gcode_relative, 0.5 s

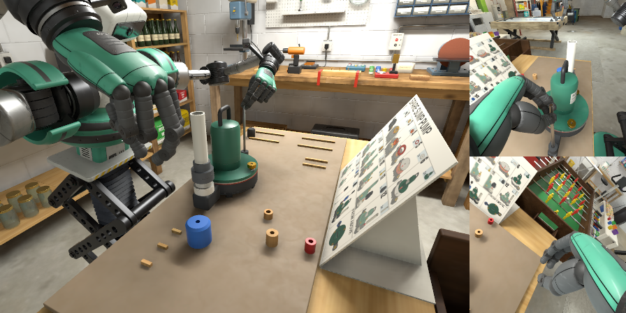R 540 -354 1125, 0 0 -100, 100 8 0, 16, tips 15 32 124, 24 63 125, 6 62 125, -10 40 66, -22 39 59. L 440 185 1038, -41 -44 -80, -56 81 -16, 0, tips 15 -39 125, 23 -56 125, 7 -54 126, -10 -43 56, -22 -42 51. Base. Camera 757 -577 1254, -38 81 -43, 91 42 -3

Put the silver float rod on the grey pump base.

T1 G91 G1 X0.0 Y0.0 Z0.0 A0.0 B0.0 C0.0 S15.9
T2 G91 G1 X0.4 Y-0.1 Z-11.7 A0.0 B0.0 C0.0 S0.0
T2 M100 (thumb) -2.0 17.0 6.1
T2 M100 (index) 1.9 -9.1 3.2
T2 M100 (middle) 1.8 -9.6 4.5
